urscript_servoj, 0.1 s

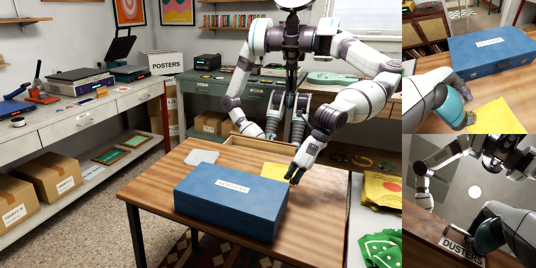R joints 22 25 -70 82 -137 -97 129, 391 -7 728, 97 10 21, -21 0 98, 0, tips 20 52 151, 27 64 153, 6 60 152. L joints 99 39 -87 70 87 -54 40, 878 186 875, -30 -37 -88, -95 0 32, 27, tips 21 -34 153, 30 -82 154, 5 -81 155. Torso joints 475. Base. Camera 1824 294 1456, -80 -42 -42, -45 89 -2
servoj([0.3887, 0.4316, -1.2300, 1.4353, -2.3880, -1.6951, 2.2512]) # right
rq_move(255) # right
set_thumb([0.020, 0.052, 0.151]) # right
set_index([0.027, 0.064, 0.153]) # right
set_middle([0.006, 0.060, 0.152]) # right
servoj([1.7265, 0.6828, -1.5221, 1.2286, 1.5158, -0.9416, 0.6927]) # left
rq_move(197) # left
set_thumb([0.021, -0.034, 0.153]) # left
set_index([0.030, -0.082, 0.154]) # left
set_middle([0.005, -0.081, 0.155]) # left
set_torso([0.475])
set_base([0.000, 0.000, 0.0000])

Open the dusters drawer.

servoj([0.3792, 0.4370, -1.2345, 1.4463, -2.3928, -1.6967, 2.2435]) # right
set_thumb([0.026, 0.079, 0.139]) # right
set_index([0.029, 0.048, 0.146]) # right
set_middle([0.007, 0.055, 0.150]) # right
servoj([1.7268, 0.6839, -1.5225, 1.2311, 1.5147, -0.9413, 0.6946]) # left
set_middle([0.005, -0.082, 0.154]) # left
set_base([0.000, 0.000, 0.0001])
